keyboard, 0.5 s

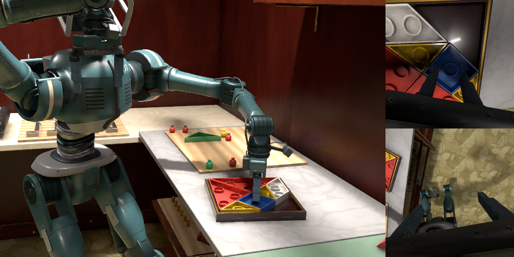R -221 201 1087, 0 100 0, -66 0 -75, 110. L 204 546 1257, 1 100 -1, -16 0 -99, 43. Base. Camera 600, 1 27 96, 100 -3 0

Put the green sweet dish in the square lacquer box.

L> a19 r16 w83 q14
